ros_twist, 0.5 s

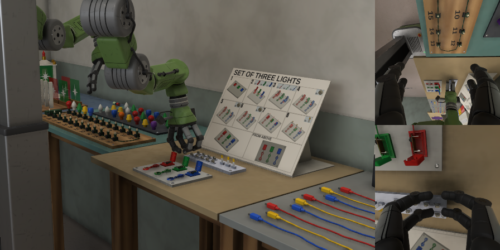R 451 -73 23, 7 -17 -98, 9 98 -16, 14, tips 18 -15 130, 18 14 130, -18 14 131, -18 -15 130. L 401 261 201, -6 -37 -93, 99 -14 0, 126, tips 18 74 147, 18 -74 147, -18 -74 147, -18 74 147. Base. Camera -715 -1334 489, 66 72 -21, 73 -68 0

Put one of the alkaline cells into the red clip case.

right_twist: {linear: {x: -0.001, y: -0.003, z: -0.015}, angular: {x: -0.01, y: -0.01, z: 0.00}}
right_gripper: {position: 0.013}
right_thumb: {thumb_x: 0.000, thumb_y: 0.000, thumb_z: 0.000}
right_index: {index_x: 0.000, index_y: 0.000, index_z: 0.000}
right_middle: {middle_x: 0.000, middle_y: 0.000, middle_z: 0.000}
right_ring: {ring_x: 0.000, ring_y: 0.000, ring_z: 0.000}
left_twist: {linear: {x: 0.000, y: 0.000, z: 0.000}, angular: {x: 0.00, y: 0.00, z: 0.00}}
left_gripper: {position: 0.126}
left_thumb: {thumb_x: 0.000, thumb_y: 0.000, thumb_z: 0.000}
left_index: {index_x: 0.000, index_y: 0.000, index_z: 0.000}
left_middle: {middle_x: 0.000, middle_y: 0.000, middle_z: 0.000}
left_ring: {ring_x: 0.000, ring_y: 0.000, ring_z: 0.000}
cmd_vel: {linear: {x: 0.000, y: 0.000}, angular: {z: 0.000}}
